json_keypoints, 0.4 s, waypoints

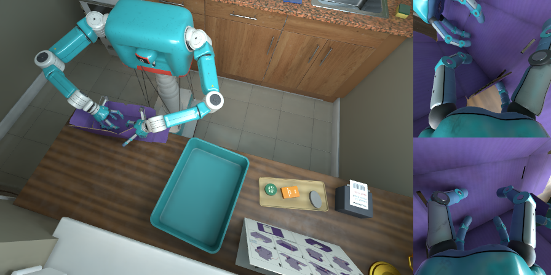R 487 -93 28, -2 49 -87, 72 61 32, 69, tips 0 -41 123, 41 0 123, 0 41 123, -38 0 123. L 519 28 59, 0 -77 -64, -98 12 -15, 126, tips 0 98 106, 32 0 123, 0 -98 106, -52 0 124. Base. Camera 889 499 991, -41 -9 -91, -23 97 1
{"right": {"points": [488.9, -151.5, 133.2, 454.7, -120.0, 14.1, 518.9, -66.1, 42.8], "thumb": [0.0, -40.7, 122.9], "index": [41.1, 0.0, 122.9], "middle": [0.0, 41.3, 123.1], "ring": [-38.4, 0.0, 122.6]}, "left": {"points": [519.5, 120.1, 135.6, 447.7, 36.7, 48.3, 591.1, 18.8, 69.6], "thumb": [0.0, 98.3, 105.9], "index": [31.6, 0.0, 123.2], "middle": [0.0, -98.3, 106.4], "ring": [-52.4, 0.0, 124.5]}, "base": [0.0, 0.0, 0.000]}

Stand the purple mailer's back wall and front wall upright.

{"right": {"points": [488.1, -154.5, 117.2, 444.9, -129.4, -4.8, 524.6, -63.1, 29.5], "thumb": [0.0, -60.9, 122.8], "index": [41.5, 0.0, 122.9], "middle": [0.0, 41.9, 123.1], "ring": [-69.9, 0.0, 120.8]}, "left": {"points": [518.5, 118.5, 138.2, 446.6, 33.8, 52.2, 590.3, 17.2, 72.5], "index": [31.3, 0.0, 123.2], "middle": [0.0, -98.0, 106.7], "ring": [-45.7, 0.0, 124.7]}, "base": [0.1, 0.0, 0.000]}
